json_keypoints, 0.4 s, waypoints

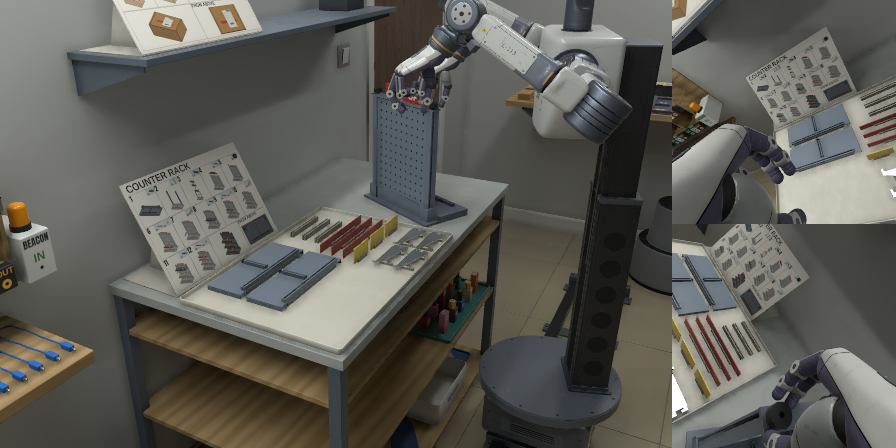R 417 34 367, 0 0 -100, 99 16 0, 29, tips 15 25 124, 24 69 125, 6 69 125, -10 41 57, -22 41 52. L 450 462 457, 0 0 -100, -100 7 0, 33, tips 15 -23 125, 24 -70 125, 6 -71 125, -10 -40 66, -21 -39 59. Base. Camera 364 1865 791, 17 -90 -40, -98 -18 -2
{"right": {"points": [417.4, 34.7, 487.1, 393.2, 30.4, 367.2, 441.5, 38.2, 367.1], "thumb": [14.6, 25.3, 124.2], "index": [24.2, 69.2, 125.3], "middle": [5.5, 69.1, 125.1], "ring": [-10.0, 41.3, 57.1], "little": [-21.9, 40.8, 51.7]}, "left": {"points": [449.7, 462.0, 576.9, 423.4, 464.0, 456.9, 475.8, 460.1, 456.9], "thumb": [14.6, -22.8, 124.5], "index": [24.1, -70.0, 125.2], "middle": [6.1, -70.5, 125.5], "ring": [-9.7, -40.4, 66.2], "little": [-21.5, -39.1, 59.4]}, "base": [0.0, 0.0, 0.000]}

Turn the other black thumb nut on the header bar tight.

{"right": {"points": [418.3, 33.5, 487.1, 403.5, 13.1, 367.2, 432.1, 53.1, 367.0], "thumb": [14.7, 25.0, 124.2], "index": [24.1, 69.4, 125.3], "middle": [6.5, 69.1, 125.1], "ring": [-10.1, 40.7, 62.4], "little": [-21.0, 39.6, 57.3]}, "left": {"points": [449.8, 460.9, 577.2, 423.2, 463.1, 457.3, 476.1, 459.2, 457.2], "thumb": [14.8, -22.9, 124.5], "index": [24.2, -70.1, 125.9], "middle": [5.8, -70.2, 125.6], "ring": [-10.4, -40.2, 65.7], "little": [-20.9, -38.8, 59.5]}}
